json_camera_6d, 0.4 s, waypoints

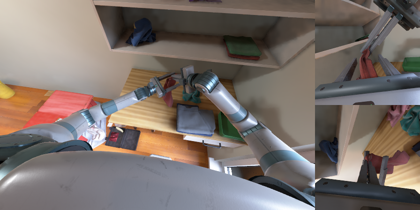R 104 -174 654, -37 -32 87, 26 86 43, 5. L 126 -173 698, 89 -41 19, 45 84 -31, 80. Base. Head 10 58. Camera 1641, 0 -53 -85
{"right": {"position": [0.104, -0.174, 0.654], "rotation": [0.891, -0.387, 0.237, 0.261, 0.865, 0.429], "gripper": 0.005}, "left": {"position": [0.126, -0.173, 0.698], "rotation": [0.030, -0.358, -0.933, 0.454, 0.837, -0.306], "gripper": 0.080}, "base": [0.000, 0.000, 0.000], "head": [0.174, 1.013]}

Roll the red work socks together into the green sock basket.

{"right": {"position": [0.104, -0.174, 0.654], "rotation": [0.892, -0.385, 0.238, 0.259, 0.865, 0.429], "gripper": 0.003}, "left": {"position": [0.126, -0.173, 0.698], "rotation": [0.030, -0.358, -0.933, 0.454, 0.837, -0.306], "gripper": 0.051}, "base": [0.000, 0.000, 0.000], "head": [0.174, 1.013]}
